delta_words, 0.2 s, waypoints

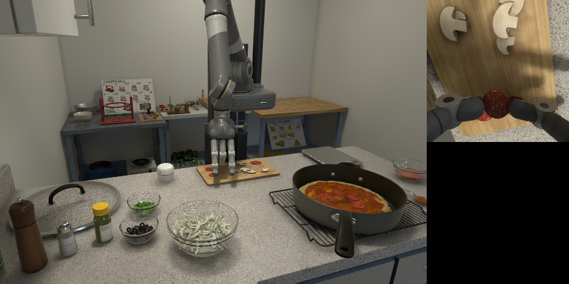R 32 447 1062, 0 100 0, 5 0 -100, 27, tips 0 -27 158, 30 106 170, 0 23 159, -30 106 171. Base. Camera 1415, 0 33 94, 100 0 0

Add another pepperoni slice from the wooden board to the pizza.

R up 2 tipaway 0 close 15t500502499i500500500m500497498r500500500 B500500500
